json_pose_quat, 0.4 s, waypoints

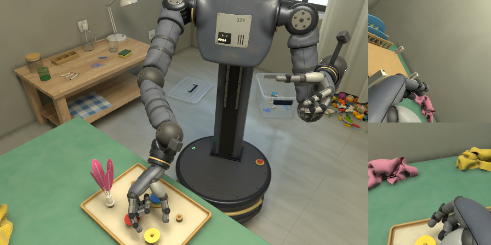R 796 -52 817, 51 43 -74, 66 -75 1, 33, tips 15 13 124, 15 80 125, 6 44 74, -10 40 66, -21 39 60. L 532 217 1086, 55 -83 4, -83 -55 6, 96, tips 15 12 123, 21 -106 124, 4 -106 125, -13 -107 122, -28 -104 102. Camera 1173 157 1446, -76 -25 -61, -31 95 -1
{"right": {"position": [0.796, -0.052, 0.817], "rotation": [0.122, -0.874, -0.328, -0.337], "gripper": 0.033, "thumb": [0.015, 0.013, 0.124], "index": [0.015, 0.080, 0.125], "middle": [0.006, 0.044, 0.074], "ring": [-0.010, 0.040, 0.066], "little": [-0.021, 0.039, 0.060]}, "left": {"position": [0.532, 0.217, 1.086], "rotation": [0.361, 0.618, -0.310, 0.626], "gripper": 0.096, "thumb": [0.015, 0.012, 0.123], "index": [0.021, -0.106, 0.124], "middle": [0.004, -0.106, 0.125], "ring": [-0.013, -0.107, 0.122], "little": [-0.028, -0.104, 0.102]}}

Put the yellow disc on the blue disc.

{"right": {"position": [0.797, -0.051, 0.816], "rotation": [0.122, -0.874, -0.329, -0.337], "gripper": 0.034, "thumb": [0.015, 0.014, 0.125]}, "left": {"position": [0.532, 0.216, 1.086]}}
